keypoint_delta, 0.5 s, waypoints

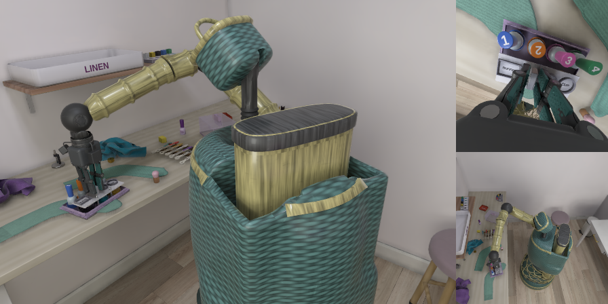R -458 527 931, 0 100 0, 47 0 88, 19. Base. Camera 597, -2 42 91, 100 4 0

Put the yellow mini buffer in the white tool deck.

R518449549483500473517500525 B500500500
